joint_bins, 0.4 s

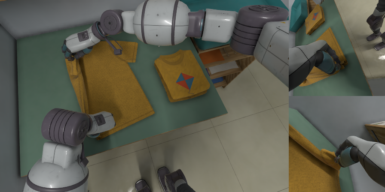R joints 69 26 -81 80 102 -27 -61, 731 116 97, 28 32 -90, 7 93 35, 0, tips 23 60 150, 30 78 153, 6 69 154. L joints 7 24 -21 131 28 -97 -50, 400 149 59, 16 39 -91, -16 92 36, 0, tips 23 -48 152, 31 -66 154, 6 -55 151. Torso joints 554. Base. Camera 212 43 721, 34 -17 -93, -42 -91 2

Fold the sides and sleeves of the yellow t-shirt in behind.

113 126 149 112 157 107 93 0 128 128 128 128 128 128 128 128 128 130 126 116 126 109 125 132 0 128 128 128 128 128 128 128 128 128 128 128 128 128
